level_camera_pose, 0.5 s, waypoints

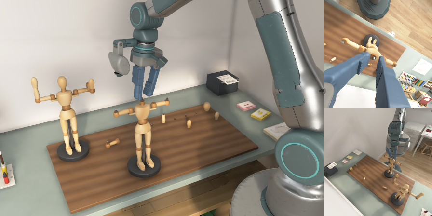R -71 533 973, -11 99 -9, -78 -14 -60, 22. Camera 844, 0 51 86, 100 0 0
R482633493489599491422486440022

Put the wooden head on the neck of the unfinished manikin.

R505645534492600496406491468040
